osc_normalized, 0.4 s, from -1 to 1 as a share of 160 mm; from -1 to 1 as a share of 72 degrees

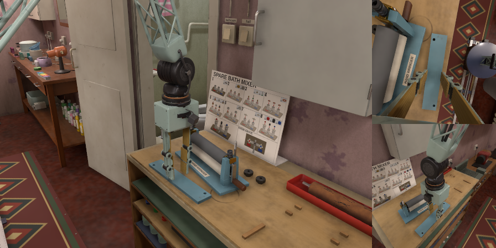R 684 83 56, 0 0 -100, -100 2 0, 47. Base. Camera 151 -632 591, 58 72 -38, 78 -62 0

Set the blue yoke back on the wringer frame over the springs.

[0.000, 0.000, -0.112, 0.000, 0.000, 0.000, 0.18, 0.000, 0.000, 0.000]
